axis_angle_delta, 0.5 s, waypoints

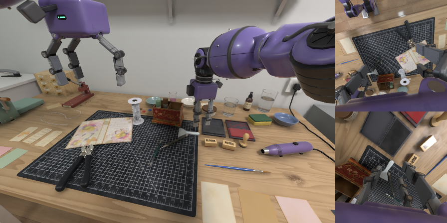R 771 -5 99, -1 0 -100, -91 -41 0, 54. L 533 267 317, 0 0 -100, 0 100 0, 128. Camera 240 19 435, 84 18 -51, 21 -98 0

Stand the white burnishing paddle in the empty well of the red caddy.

right position: 0.0 0.0 -7.7; rotation: -0.08 -0.08 0.99 0.7; gripper: 4.1
left position: 0.0 0.0 0.0
